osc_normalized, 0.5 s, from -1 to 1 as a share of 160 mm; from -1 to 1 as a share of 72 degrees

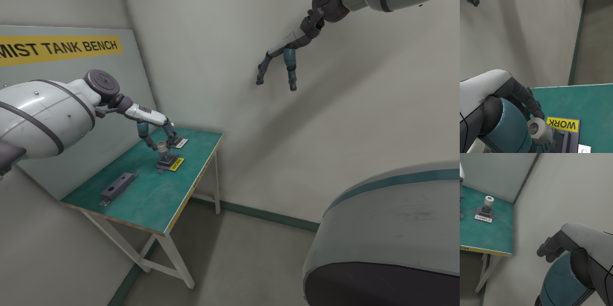R 517 -658 1104, 0 0 -100, 100 0 0, 119, tips 21 -14 152, 30 130 154, 6 130 155. L 776 -267 903, 0 -1 -100, 45 89 -1, 29, tips 27 -33 153, 34 -83 154, 8 -82 154. Base. Camera 232 -65 1251, 52 -60 -61, -75 -66 0

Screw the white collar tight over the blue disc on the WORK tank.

[0.000, 0.000, 0.000, 0.000, 0.000, 0.000, -1.00, 0.000, 0.000, 0.000, 0.000, 0.000, 0.000, 0.000, 0.000, 0.000, 0.001, -0.002, -0.002, -0.003, 0.004, -0.089, 0.77, -0.030, 0.016, 0.005, 0.000, 0.000, 0.000, 0.003, -0.009, 0.005, 0.000, 0.000, 0.000]
